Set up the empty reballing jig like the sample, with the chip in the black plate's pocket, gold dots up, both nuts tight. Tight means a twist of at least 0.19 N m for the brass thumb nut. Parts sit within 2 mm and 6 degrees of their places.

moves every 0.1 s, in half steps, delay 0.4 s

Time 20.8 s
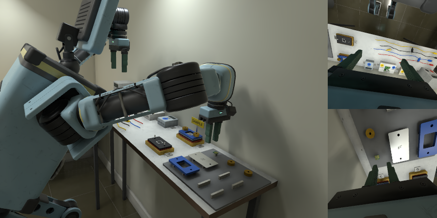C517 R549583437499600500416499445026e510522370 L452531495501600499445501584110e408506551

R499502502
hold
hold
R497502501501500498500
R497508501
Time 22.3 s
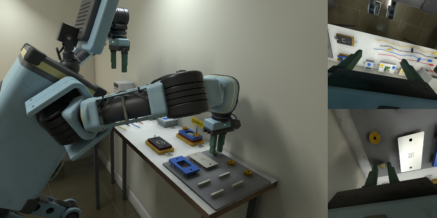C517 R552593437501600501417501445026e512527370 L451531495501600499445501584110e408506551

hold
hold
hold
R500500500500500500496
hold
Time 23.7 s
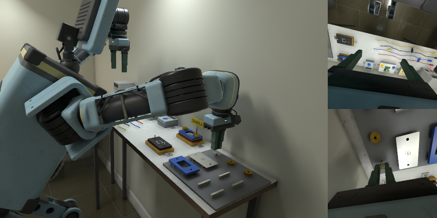C517 R551588437501600502417501445015e511525370 L451531495501600499445501584110e408506551

R393498527
R392498529
R390498528
R393500527e497482519
R404502524
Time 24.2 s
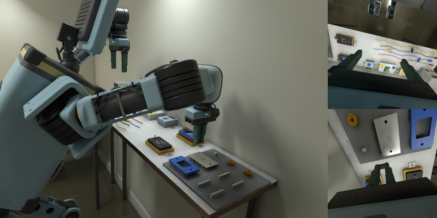C517 R533586442501600501416502445015e509521368 L451531495501600499445501584110e408506551

R418510521
R446518513
R472524506
R489524502
R497516501
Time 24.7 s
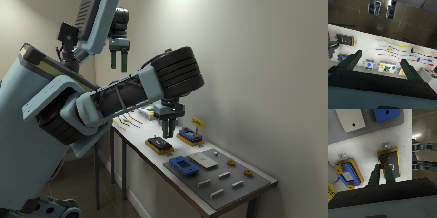C517 R505586449501600501416501445015e507515372 L451531495501600499445501584110e408505551

R500508500
hold
hold
hold
R502502501
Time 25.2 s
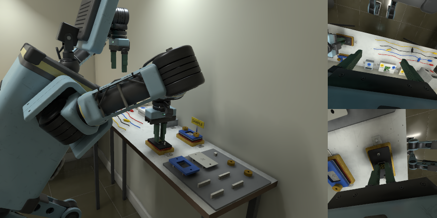C517 R499591450500600501416501445015e508515376 L451531495501600499445501584110e408505551

hold
R500504500
hold
R500502500
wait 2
R500500500500500500510
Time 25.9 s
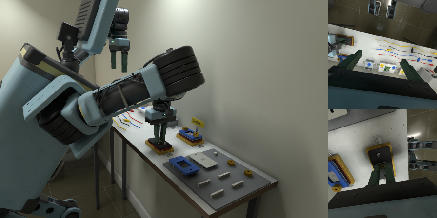C517 R499592450500600501416501445015e508515376 L451531495501600499445501584110e408505551

R500500500500500500506
hold
hold
hold
hold
R500488500
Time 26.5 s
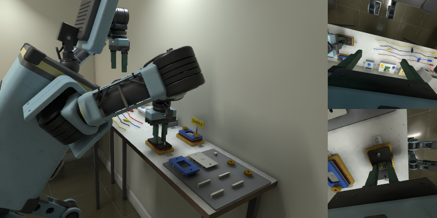C517 R499592450500600501416501445021e508515376 L451531495501600499445501584110e408505551

R500472500
R504458498
R511454493500500500508
R529468480
R549486464500500500517
R569498451
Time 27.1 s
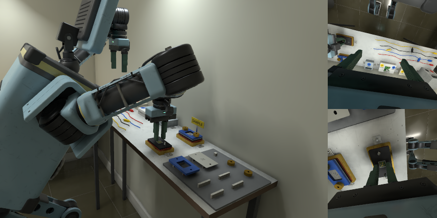C517 R499588450500600501416501445021e508514375 L451531495501600499445501584110e408505551

R583500444498500499511e500536443
R589502438
R589502438498498499510
R585502440
R578504445500500500504
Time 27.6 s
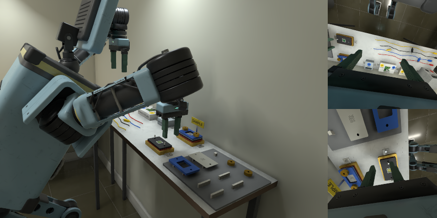C517 R512582441500600501416501445047e506515366 L451531495501600499445501584110e408505551

R560512458
R539520472498500499500
R517520487
R505514496
R500508500
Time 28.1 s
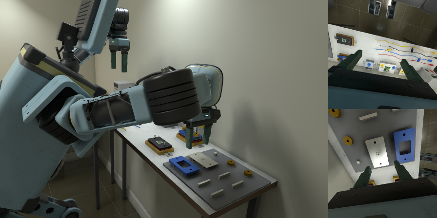C517 R534583426500600501417501445066e504524354 L451531495501600499445501584110e408505552

hold
hold
hold
R500506500
R500514500
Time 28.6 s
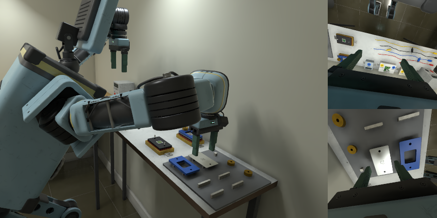C517 R537587423501600500417501444066e505526352 L451531495501600499445501584110e408505552

R501524498
R501528498
R500526500
R500518500498500499500
hold
hold
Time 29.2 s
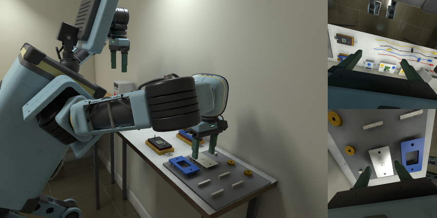C517 R538591423501600500417501444066e505527353 L451531495501600499445501584110e408505551

R500500500500500500486
hold
hold
hold
hold
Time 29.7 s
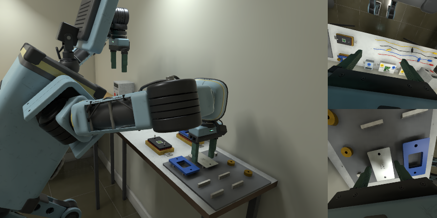C517 R538594423501600499417501444066e506528353 L451531495501600499445501584110e408505551

hold
R500488500
R498474503
R486462510
R472458522e497484508
R448470541e503484518
R427486556
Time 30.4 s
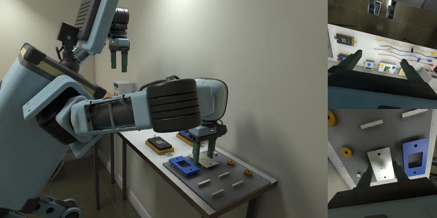C517 R538593423501600499417501444055e505528353 L451531495501600499445501584110e408505552

R414496564
R409498568
R408498570
R409500568
R418502562
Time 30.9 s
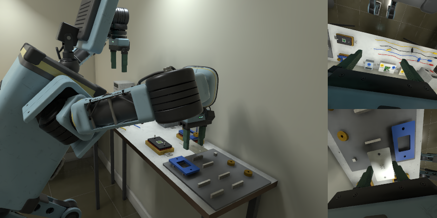C517 R527585431501600499417501445055e506523357 L451531495501600499445501584110e408505551

R430504550
R453506534e502492542
R477508518
hold
R499502502
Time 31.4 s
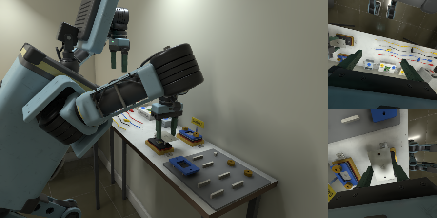C517 R503585449501600499417500445055e507513374 L451531495500600499445501584110e408505551

hold
hold
R504500493
R507500488
R511504483
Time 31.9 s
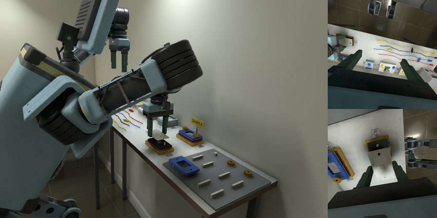C517 R496587454501600499417500445055e507512380 L451531495501600499445501584110e408506551

R513506480
R511508486
R506508494
R501514498
R500518500
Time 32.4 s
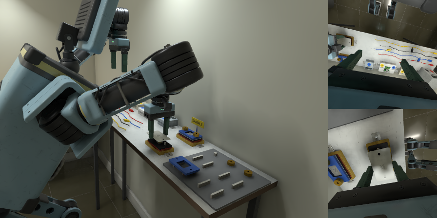C517 R498588451501600499417500445055e507513378 L451531495501600499445501584110e408506551

R499518502
R500514500
hold
hold
hold
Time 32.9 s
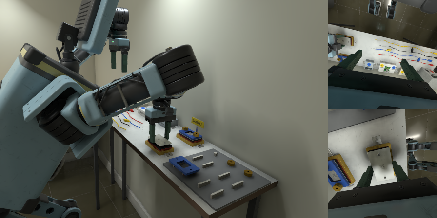C517 R499591450501600499417500445055e508514376 L451531495501600499445501584110e408506551

R500500500500500500511
hold
hold
hold
R500494500
R500482500
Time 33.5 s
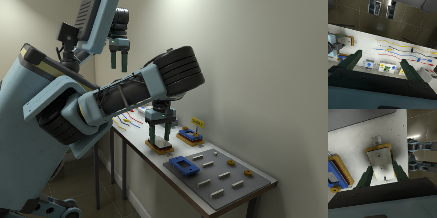C517 R499592450501600499417500445056e508515377 L451531495501600499445501584110e408506551

R501466498
R503454495
R511458483
R523478460
R533494436
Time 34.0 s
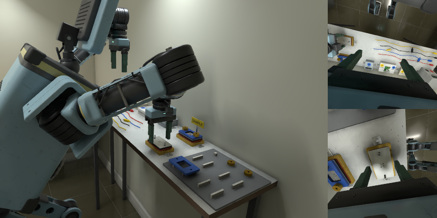C517 R499590450501600499417500445066e508514376 L451531495501600499445501584110e408506551

R544500419
R549500408501500498500e483552399
R551500404e478560401
R549502408500500500500
R546502416
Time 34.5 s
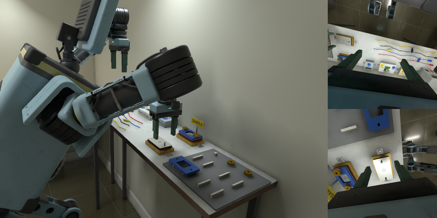C517 R505583439501600499417500445066e505514365 L451531495501600499445501584110e408506551

R538506432500500500500
R526512455
R513516475
R505514492
R501510498
